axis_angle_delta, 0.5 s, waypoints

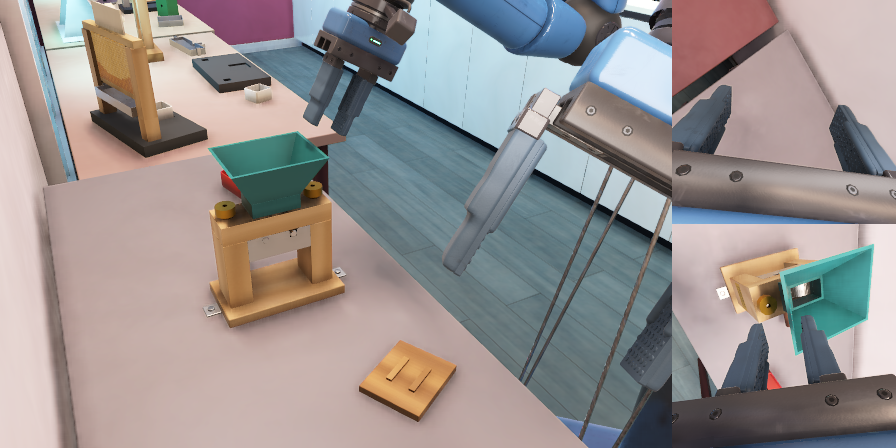R 479 -143 242, 46 10 -88, 86 19 48, 33. L 473 339 321, 56 18 -81, 75 -53 40, 94. Base. Camera 631 536 504, -20 -84 -51, -97 24 -1

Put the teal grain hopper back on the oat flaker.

right position: -5.5 -1.0 2.5; rotation: -0.14 0.99 -0.05 0.2; gripper: 6.0
left position: 0.0 0.0 0.0
base: 0.0 0.0 0.0
